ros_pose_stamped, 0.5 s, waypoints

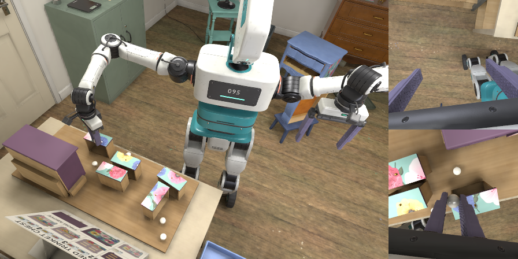R 309 -549 186, 0 0 -100, -60 -80 0, 23. L 340 300 467, 0 0 -100, 0 -100 0, 128. Base. Camera 944 -82 1106, -65 -4 -75, -16 98 8
right_pose: {position: {x: 0.3091, y: -0.5494, z: 0.1855}, orientation: {x: 0.949, y: -0.315, z: 0.000, w: 0.002}}
right_gripper: {position: 0.0229}
left_pose: {position: {x: 0.3401, y: 0.2997, z: 0.4668}, orientation: {x: 1.000, y: 0.000, z: 0.000, w: 0.000}}
left_gripper: {position: 0.1280}
base: {forward: 0.0000, left: 0.0000, turn_left: 0.000}

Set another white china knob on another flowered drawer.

right_pose: {position: {x: 0.3887, y: -0.4711, z: 0.1617}, orientation: {x: 1.000, y: -0.014, z: 0.001, w: 0.001}}
right_gripper: {position: 0.0000}
left_pose: {position: {x: 0.3402, y: 0.2995, z: 0.4670}, orientation: {x: 1.000, y: 0.000, z: 0.000, w: 0.000}}
